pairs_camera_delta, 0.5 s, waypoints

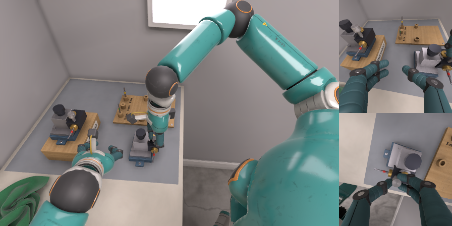R -44 82 583, -12 64 76, -27 -76 60, 8, tips 0 -13 144, 12 12 145, -12 12 145. L -194 104 531, -17 -12 98, 98 8 18, 28, tips 0 23 145, 12 -22 146, -12 -22 146. Base. Camera 587, 4 -68 -73

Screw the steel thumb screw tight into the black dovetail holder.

R: position x=-1 y=-1 z=-1 rotation rx=-3.3 ry=+23.9 rz=+26.0 grip=-8 thumb thumb_x=+0 thumb_y=+16 thumb_z=-7 index index_x=+0 index_y=-13 index_z=-6 middle middle_x=+0 middle_y=-11 middle_z=-4 | L: position x=+0 y=+0 z=+0 rotation rx=+0.2 ry=-0.1 rz=+0.0 grip=+1 thumb thumb_x=+0 thumb_y=+0 thumb_z=+0 index index_x=+0 index_y=-1 index_z=+0 middle middle_x=+0 middle_y=+0 middle_z=+0 | base forward=+0 left=+0 turn_left=+0.0
